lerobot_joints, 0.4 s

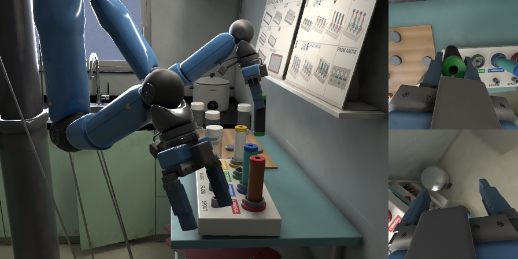R joints 42 -5 127 -1 -93 1, 376 -486 177, 34 -32 -88, -68 -73 0, 94. L joints -20 28 100 -2 -110 4, 594 38 255, 30 -8 -95, -26 -96 0, 39. Torso joints 800. Base. Camera 310 -1028 486, 7 96 -28, 100 -7 2
{"right_j1.pos": 42.0, "right_j2.pos": -4.9, "right_j3.pos": 126.5, "right_j4.pos": -0.5, "right_j5.pos": -93.5, "right_j6.pos": 0.6, "right_grip.pos": 100, "left_j1.pos": -19.7, "left_j2.pos": 27.7, "left_j3.pos": 100.3, "left_j4.pos": -1.5, "left_j5.pos": -110.1, "left_j6.pos": 3.6, "left_grip.pos": 42, "t1.pos": 800.4, "forward.pos": 0.0, "left.pos": 0.0, "turn_left.pos": 0.0}

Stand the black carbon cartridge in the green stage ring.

{"right_j1.pos": 42.1, "right_j2.pos": -4.9, "right_j3.pos": 126.5, "right_j4.pos": -0.5, "right_j5.pos": -93.5, "right_j6.pos": 0.6, "right_grip.pos": 100, "left_j1.pos": -29.3, "left_j2.pos": 26.3, "left_j3.pos": 104.9, "left_j4.pos": -0.8, "left_j5.pos": -110.3, "left_j6.pos": 2.4, "left_grip.pos": 29, "t1.pos": 800.4, "forward.pos": -0.1, "left.pos": 0.2, "turn_left.pos": 0.0}
